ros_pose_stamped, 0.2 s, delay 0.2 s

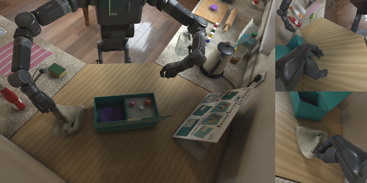R 555 -445 76, 0 0 -100, 73 68 0, 0, tips 16 42 125, 27 49 125, 8 52 127, -10 43 56, -22 42 51. L 460 237 123, 0 0 -100, 26 97 0, 46, tips 15 -16 124, 24 -77 125, 6 -77 125, -10 -40 66, -21 -39 60. Base. Camera 1045 -199 988, -49 22 -85, 22 97 12
right_pose: {position: {x: 0.5546, y: -0.4455, z: 0.0759}, orientation: {x: 0.398, y: 0.917, z: 0.001, w: 0.001}}
right_gripper: {position: 0.0000}
right_thumb: {thumb_x: 0.0161, thumb_y: 0.0420, thumb_z: 0.1248}
right_index: {index_x: 0.0269, index_y: 0.0486, index_z: 0.1252}
right_middle: {middle_x: 0.0079, middle_y: 0.0520, middle_z: 0.1265}
right_ring: {ring_x: -0.0099, ring_y: 0.0427, ring_z: 0.0559}
right_little: {little_x: -0.0219, little_y: 0.0418, little_z: 0.0506}
left_pose: {position: {x: 0.4595, y: 0.2372, z: 0.1233}, orientation: {x: 0.129, y: 0.992, z: 0.000, w: 0.002}}
left_gripper: {position: 0.0458}
left_thumb: {thumb_x: 0.0147, thumb_y: -0.0163, thumb_z: 0.1242}
left_index: {index_x: 0.0239, index_y: -0.0772, index_z: 0.1250}
left_middle: {middle_x: 0.0062, middle_y: -0.0771, middle_z: 0.1249}
left_ring: {ring_x: -0.0098, ring_y: -0.0403, ring_z: 0.0661}
left_little: {little_x: -0.0215, little_y: -0.0392, little_z: 0.0596}
base: {forward: 0.0000, left: 0.0000, turn_left: 0.000}

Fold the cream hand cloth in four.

right_pose: {position: {x: 0.5548, y: -0.4384, z: 0.0976}, orientation: {x: 0.398, y: 0.917, z: 0.001, w: 0.001}}
right_thumb: {thumb_x: 0.0182, thumb_y: 0.0713, thumb_z: 0.1104}
right_index: {index_x: 0.0190, index_y: 0.0349, index_z: 0.1188}
right_middle: {middle_x: 0.0043, middle_y: 0.0359, middle_z: 0.1172}
right_ring: {ring_x: -0.0102, ring_y: 0.0422, ring_z: 0.0562}
right_little: {little_x: -0.0214, little_y: 0.0415, little_z: 0.0507}
left_pose: {position: {x: 0.4597, y: 0.2373, z: 0.1232}, orientation: {x: 0.129, y: 0.992, z: 0.000, w: 0.002}}
left_gripper: {position: 0.0455}
left_thumb: {thumb_x: 0.0149, thumb_y: -0.0169, thumb_z: 0.1242}
left_index: {index_x: 0.0238, index_y: -0.0772, index_z: 0.1250}
left_middle: {middle_x: 0.0062, middle_y: -0.0771, middle_z: 0.1248}
left_ring: {ring_x: -0.0095, ring_y: -0.0396, ring_z: 0.0655}
left_little: {little_x: -0.0218, little_y: -0.0395, little_z: 0.0591}
base: {forward: -0.0001, left: 0.0000, turn_left: 0.000}
